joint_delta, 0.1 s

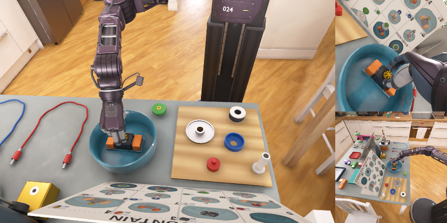R joints 81 44 -90 68 81 -45 6, 643 -239 921, 1 -2 -100, 94 34 0, 28, tips 13 19 105, 20 60 105, 6 60 106, -8 34 51, -18 33 47. Torso joints 670. Base. Camera 922 28 1433, -60 -25 -76, -32 95 -6

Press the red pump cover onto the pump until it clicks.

R514495500516488484526498t500502499i499500500m500500500r500500503l500500502 B500500500
